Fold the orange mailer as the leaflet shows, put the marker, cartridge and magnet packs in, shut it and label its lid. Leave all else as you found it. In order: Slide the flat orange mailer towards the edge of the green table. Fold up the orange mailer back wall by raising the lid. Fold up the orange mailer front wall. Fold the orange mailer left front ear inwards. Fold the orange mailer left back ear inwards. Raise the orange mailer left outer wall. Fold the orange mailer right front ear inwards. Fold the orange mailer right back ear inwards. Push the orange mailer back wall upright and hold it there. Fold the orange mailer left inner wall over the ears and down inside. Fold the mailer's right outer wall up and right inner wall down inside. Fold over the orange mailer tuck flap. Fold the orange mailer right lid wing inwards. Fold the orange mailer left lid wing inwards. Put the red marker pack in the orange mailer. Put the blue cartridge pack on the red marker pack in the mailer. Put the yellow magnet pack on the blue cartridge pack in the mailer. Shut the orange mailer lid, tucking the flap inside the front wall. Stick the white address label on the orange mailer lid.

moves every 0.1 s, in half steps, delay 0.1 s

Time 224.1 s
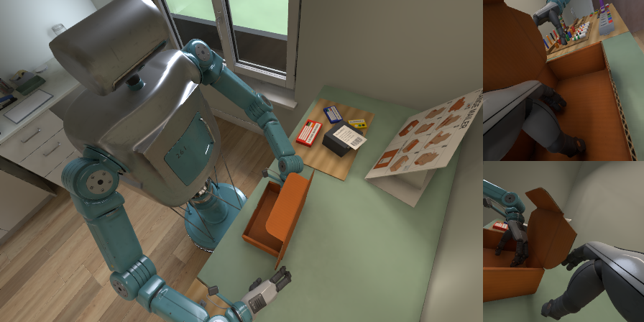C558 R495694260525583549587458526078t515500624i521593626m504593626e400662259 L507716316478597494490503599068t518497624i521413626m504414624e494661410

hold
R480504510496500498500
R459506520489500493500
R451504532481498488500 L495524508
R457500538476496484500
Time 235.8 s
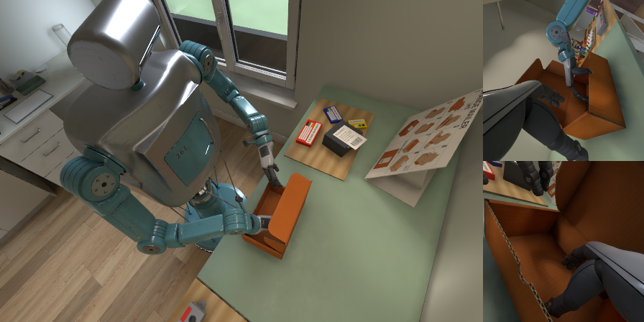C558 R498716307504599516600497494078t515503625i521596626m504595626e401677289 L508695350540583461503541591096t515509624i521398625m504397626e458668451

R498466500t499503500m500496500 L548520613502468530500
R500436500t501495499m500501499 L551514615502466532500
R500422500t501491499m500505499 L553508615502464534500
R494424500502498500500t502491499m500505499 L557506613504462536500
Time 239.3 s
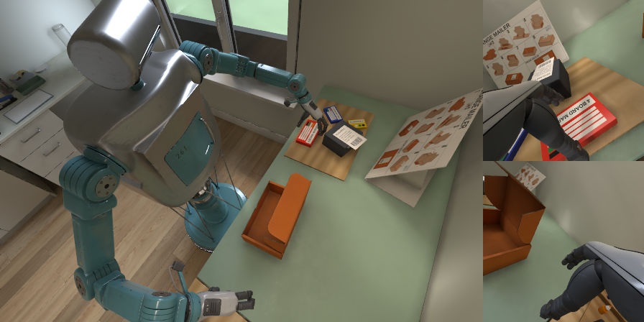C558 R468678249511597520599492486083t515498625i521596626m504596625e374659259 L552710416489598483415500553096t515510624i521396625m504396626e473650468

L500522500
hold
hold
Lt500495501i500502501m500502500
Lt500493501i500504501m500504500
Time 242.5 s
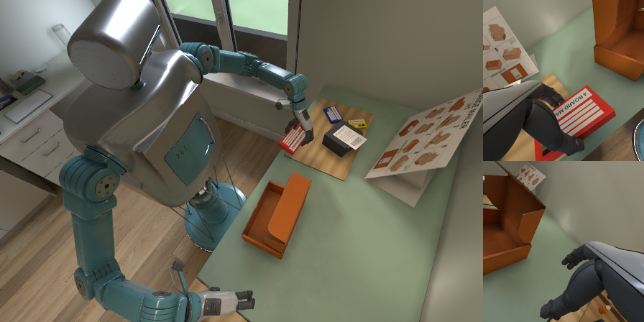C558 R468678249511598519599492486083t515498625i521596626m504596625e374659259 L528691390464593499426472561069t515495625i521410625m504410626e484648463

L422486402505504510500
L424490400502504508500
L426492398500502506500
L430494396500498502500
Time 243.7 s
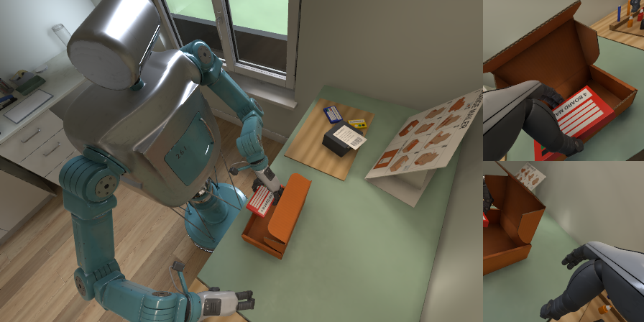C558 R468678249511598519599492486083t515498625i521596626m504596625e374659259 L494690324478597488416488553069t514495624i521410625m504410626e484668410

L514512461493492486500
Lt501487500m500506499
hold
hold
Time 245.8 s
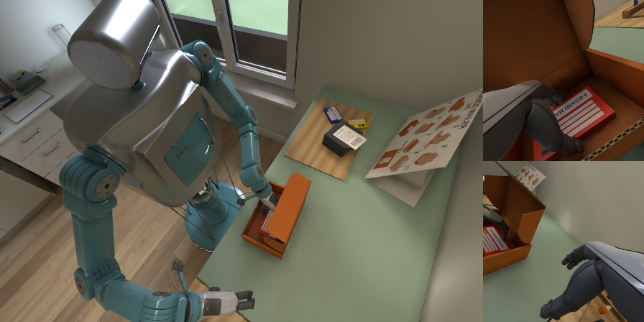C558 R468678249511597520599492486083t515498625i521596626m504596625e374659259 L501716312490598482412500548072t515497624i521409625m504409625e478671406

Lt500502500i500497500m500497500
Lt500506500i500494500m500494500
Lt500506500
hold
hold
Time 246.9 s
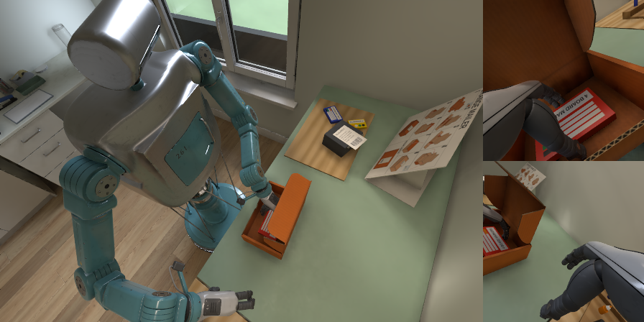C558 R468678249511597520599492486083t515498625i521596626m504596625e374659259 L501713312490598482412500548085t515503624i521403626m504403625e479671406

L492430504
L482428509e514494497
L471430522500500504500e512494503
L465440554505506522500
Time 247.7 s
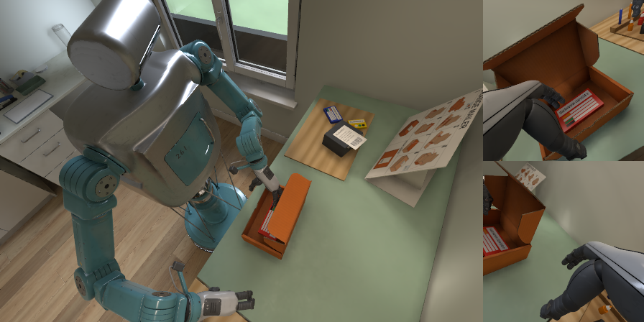C558 R468678249511597520599492486083t515498625i521596626m504596625e374659259 L493688329469594488418479553085t515503624i521403626m504403625e483669415

L545496626506502528500
L561498621503496520500
L569500614503494512500
L574502610502490506500
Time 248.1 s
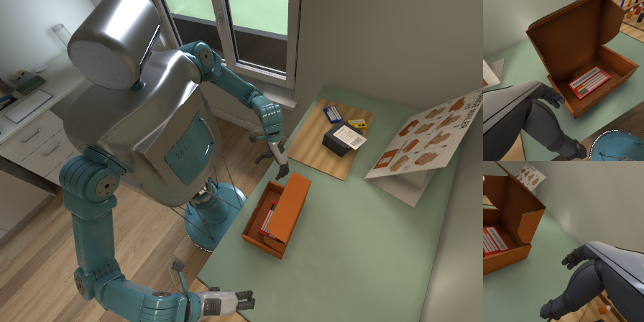C558 R468678249511597520599492486083t515498625i521596626m504596625e374659259 L501686355450586492425462553085t515503624i521403626m504403625e485664437

L580502608502486504500
L584502603500484500500
L586504599500484496500
L588506597502482494500
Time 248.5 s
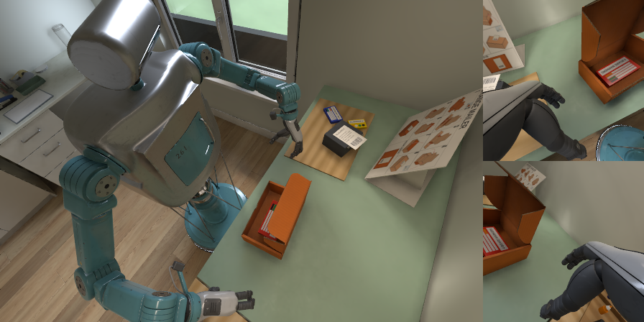C558 R468678249511597520599492486083t515498625i521596626m504596625e374659259 L517687378449585488421459546085t515503624i521403626m504403625e484656454

L590508597502480492500
L592510595501478490500
L591512593503478488500
L591514591503476486500
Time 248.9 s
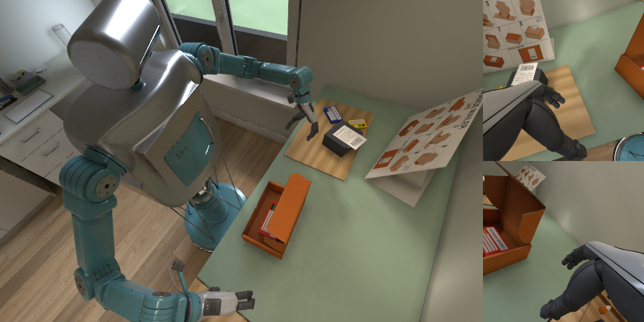C558 R468678249511597520599492486083t515498625i521596626m504596625e374659259 L536688398455587481414463535085t515503624i521403626m504403625e483649463

L591516589503476484500
L593518589505474480500
L593522587505474480500
L589524583505472478500
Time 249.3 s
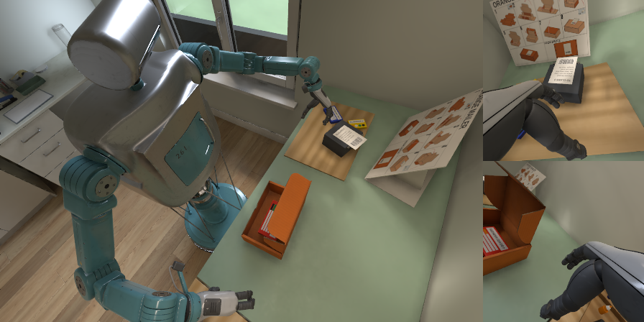C558 R468678249511597520599492486083t515498625i521596626m504596625e374659259 L556692417469592476405473518085t515503624i521403626m504403625e483646465

L583528577507472478500
L572528566509474479500
L559528553507476480500
L551532543507476480500
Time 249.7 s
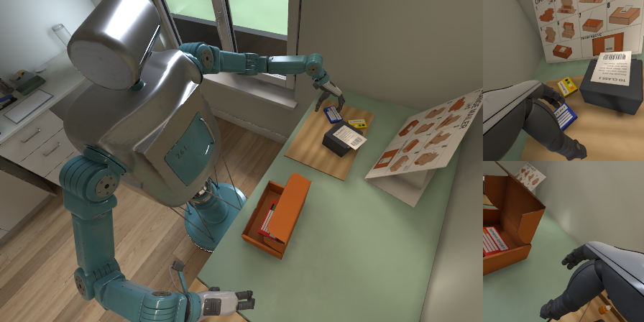C558 R468678249511597520599492486083t515498625i521596626m504596625e374659259 L574697434488596475401487498085t515503624i521403626m504403625e486647462

L544536538509478479500
L527526522505486486500
hold
hold
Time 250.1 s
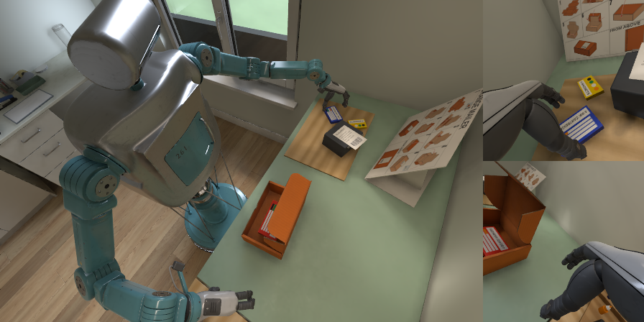C558 R468678249511597520599492486083t515498625i521596626m504596625e374659259 L584703442503598479401500484085t515503624i521403626m504403625e487650459

L500500496
hold
L502508498502498500500t500497500i500501500m500501500
L504522498t501493501i500504500m500503500
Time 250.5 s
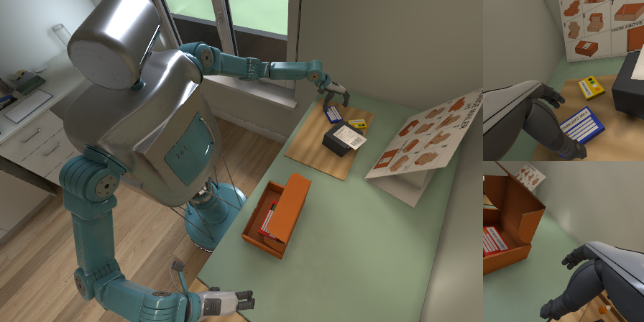C558 R468678249511597520599492486083t515498625i521596626m504596625e374659259 L584703442504598479401500483085t515503624i521403626m504403625e487650458

L506532498500498502500t500498500i500501500m500501500
L504536498500498500500t500502500
L502536498500498500500i500499500
L500538500t500502500
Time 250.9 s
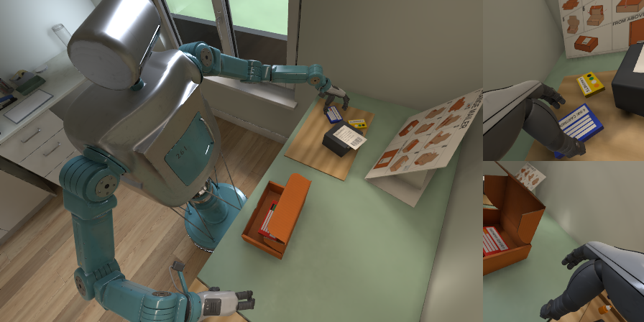C558 R468678249511597520599492486083t515498625i521596626m504596625e374659259 L585709441504598480402500482080t515500625i521405626m504405625e488652455

L500530500
hold
hold
Lt500498500i500502500m500504501
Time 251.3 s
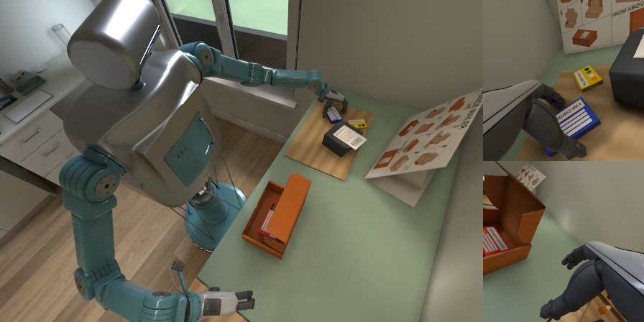C558 R468678249511597520599492486083t515498625i521596626m504596625e374659259 L585715441504598480402500481082t515502625i521405626m504405625e488653453

Lt500496500i500504500m500506501
Lt500496500i500504500
Lt500496500i500504500m500505500
Lt500496500i500504500m500505500
Lt500496500i500504500
Lt500496500i500504500m500505500
Lt500496500i500504500
Lt500496500i500504500m500505500
Lt500496500i500504500m500505500
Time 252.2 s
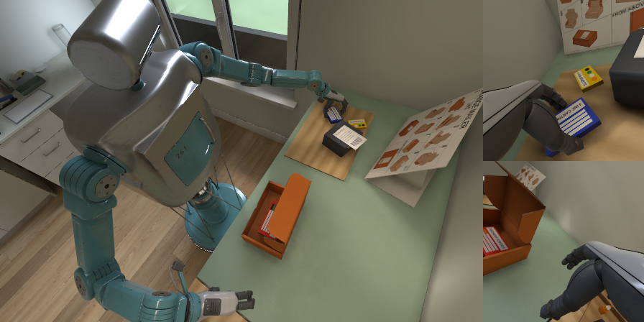C558 R468678249511597520599492486083t515498625i521596626m504596625e374659259 L585715441505598480402501481066t515492625i521415626m504408625e488653453

Li500505500m500505500
Lt500496500i500505500m500505500
Li500505500m500505500
Lt500501500i500499500m500505500
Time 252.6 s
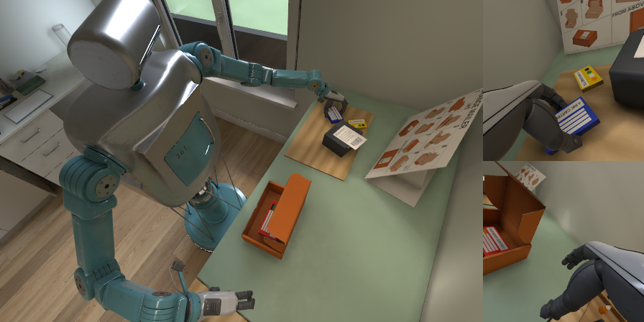C558 R468678249511597520599492486083t515498625i521596626m504596625e374659259 L585715441505598480402501481060t515490625i521419626m504410625e488653453

Li500499500m500505500
Lm500505500
L498504500m500505500
hold
Lm500505500
hold
hold
Lm500505500
hold
hold
Lm500505500
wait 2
Lm499505500
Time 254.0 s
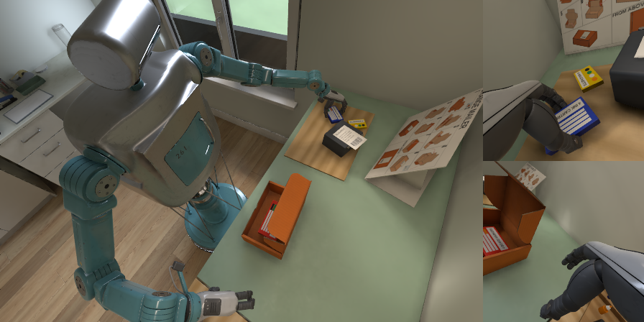C558 R468678249511597520599492486083t515498625i521596626m504596625e374659259 L585715441505598480402501481058t515491625i521418626m504417625e489653453

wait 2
Lm500505500
hold
Lm500505500
Lm500505500
Lm500505500
Lm500505500
Lm500506500
hold
Lm500502500
Lt500495500i500503500m500502499
Lt501490499i500507499m500504498
Lt501486499i500509499m500506499
L496502500
L496490500t500487499i500509499m500508499
L496474500
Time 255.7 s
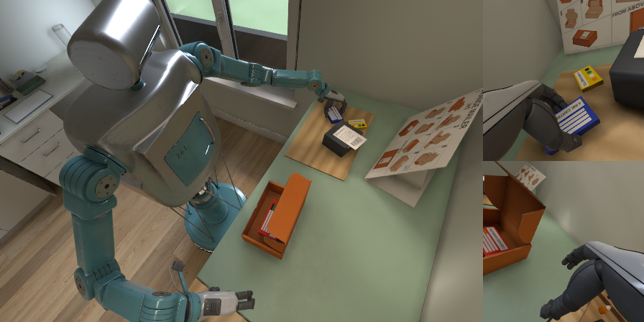C558 R468678249511597520599492486083t515498625i521596626m504596625e374659259 L585715441504598480402501481053t515488624i521420625m504420625e488653453

L494448498500498498500
L487428491502496496500
L464420470504488492500
L443424447505478486500
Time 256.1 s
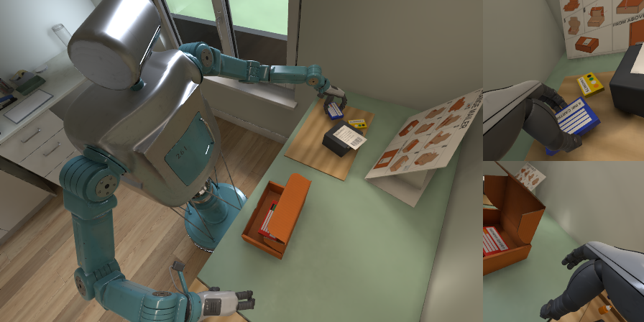C558 R468678249511597520599492486083t515498625i521596626m504596625e374659259 L584705441506598480402502480052t515489624i521421625m504421625e485652457

L424442428507474482500
L413464415505474482500
L411482407505478484500
L412492403503480486500
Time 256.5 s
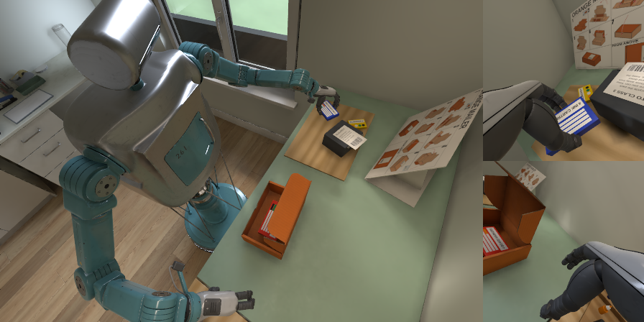C558 R468678249511597520599492486083t515498625i521596626m504596625e374659259 L569693427520597487408514464052t515489624i521421625m504421625e472659459

L414498399503484488500
L414500397503488490500
L416502397504492492500
L418502396502494492500
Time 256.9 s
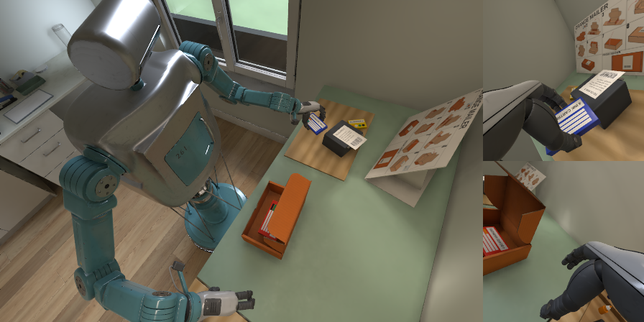C558 R468678249511598520599492486083t515498625i521596626m504596625e374659259 L552691407531595493415525454052t515489624i521421625m504421625e461670446

L420502396e466528432
L422502398500500498500e470520436
L422500400500504500500e472516437
L420498398500508500500e491510450
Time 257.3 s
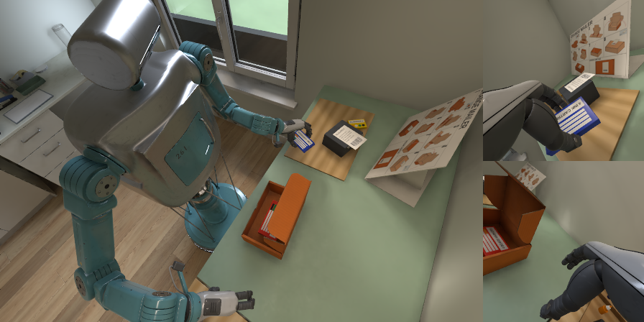C558 R468678249511598519599492486083t515498625i521596626m504596625e374659259 L535692385535593494417528452052t515489624i521421625m504421625e454677431

L420498400500512502500e498506456
L422498402498516506500e489506451
L420496402499522510500e481504447
L420494402499528512500e479502449
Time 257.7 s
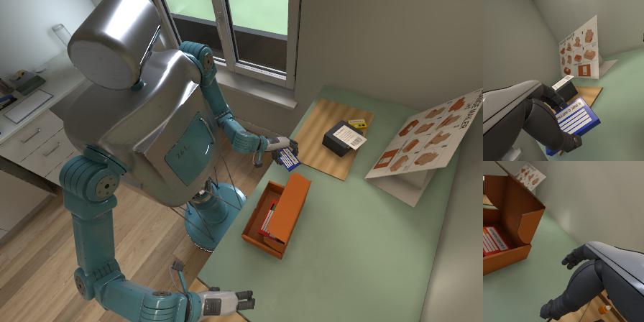C558 R468678249511598519599492486083t515498625i521596626m504596625e374659259 L518691364534594491413527458052t515489624i521421625m504421625e451678421

L422496402497534516500e483500453
R500500500 L426498402497540520500e489500453
L442500403497542522500e503498452
L463502406497540522500e536494456
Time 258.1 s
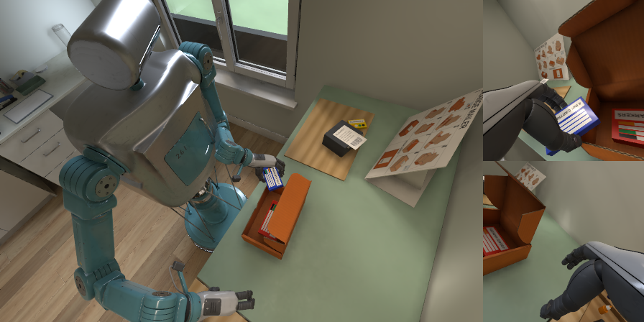C558 R468678249511597520599492486083t515498625i521596626m504596625e374659259 L500690343520597484403517480052t515489624i521421625m504421625e447679410

L481504413497534518500e564490460
L495506420499526514500e576484464
L510510425499520512500e576480462
L516510429499514510500e570476462
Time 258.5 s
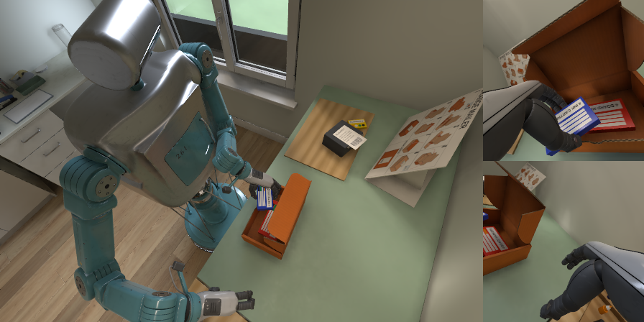C558 R468678249511598519599492486083t515498625i521596626m504596625e374659259 L494691324503598480400504504052t515489624i521421625m504421625e458676401

L513506455498508506500e545482473
L507500484
hold
hold
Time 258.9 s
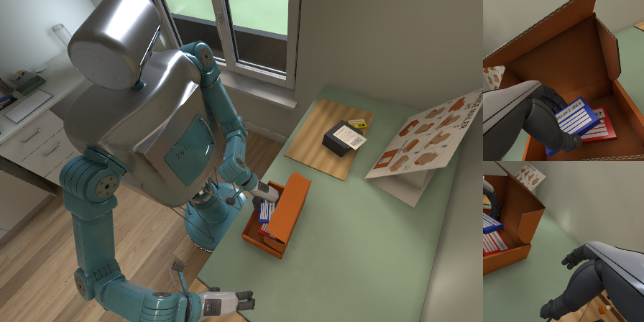C558 R468678249511597520599492486083t515498625i521596626m504596625e374659259 L496693314497598480401500511052t515489624i521421625m504421625e467673395

L502500500
L508508498e508498502
L518526491e524494505
L523542489e527492509
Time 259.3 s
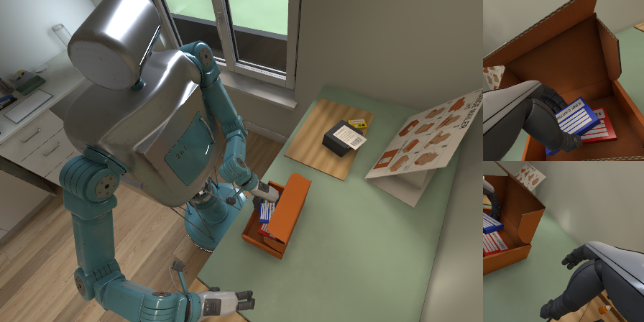C558 R468678249511597520599492486083t515498625i521596626m504596625e374659259 L497693314497598480401500511052t515489624i521421625m504421625e468673395

L520550491e515496509
L514552493
L508554496
L504548498
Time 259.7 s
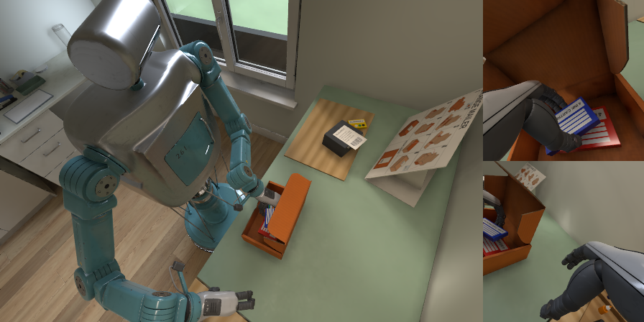C558 R468678249511597520599492486083t515498625i521596626m504596625e374659259 L501703312497598480401500511052t515489624i521421625m504421625e471672396

L502536500
L500522500t501486498i499508499m500506499
hold
hold
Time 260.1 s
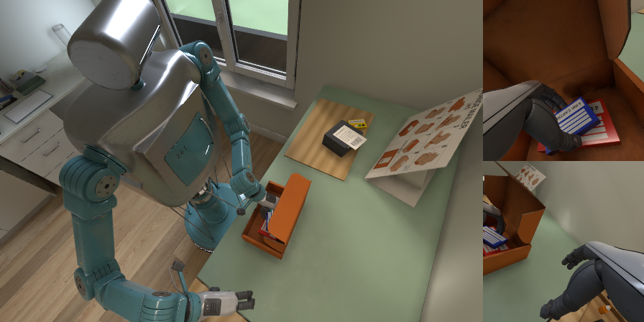C558 R468678249511597520599492486083t515498625i521596626m504596625e374659259 L502711312497598480401500511052t515489624i521421625m504421625e470673397

L498504500500500500500t501489499i500506499m500504499
Lt500496500i500502500m500502500
L500502500t500501500i500499500m500499500
Lt500501500i500499500m500499500
Lt500501500i500498500m500498500
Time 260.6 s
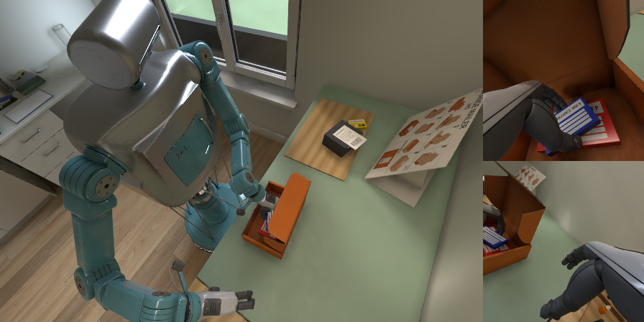C558 R468678249511597520599492486083t515498625i521596626m504596625e374659259 L502711312498598479401500511055t515491624i521420625m504421625e470673397

Lt500501500i500497500m500497500
Lt500504500i500494500m500492501
Lt500510500i500489500m500485501
Lt500508500m500484501
Lt500504500m500485500
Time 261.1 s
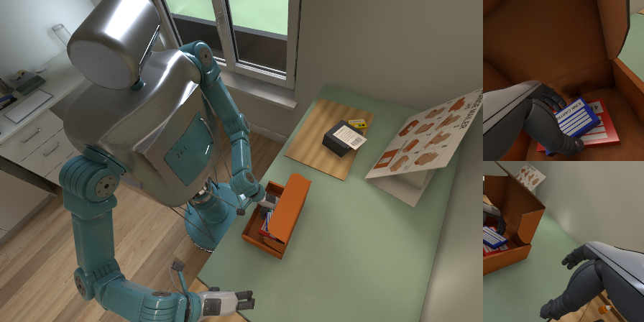C558 R468678249511597520599492486083t515498625i521596626m504596625e374659259 L502711312498598479401500511071t515498624i521411625m504412625e470673397

Lm500490500
Lt500499500m500501500
Lm500505500
Lm500506500
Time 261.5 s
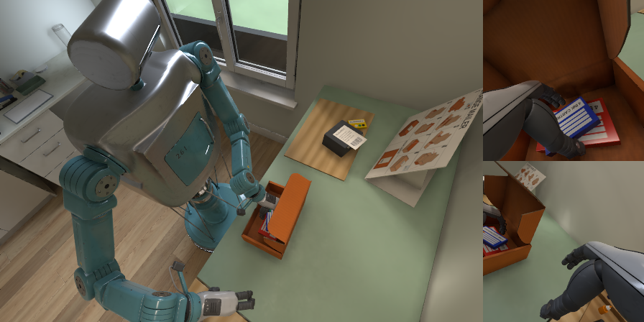C558 R468678249511597520599492486083t515498625i521596626m504596625e374659259 L502711312498598480401500511079t515499624i521408625m504403625e470673397

L500496500
L498474502
L496448502
L490436505e510496495
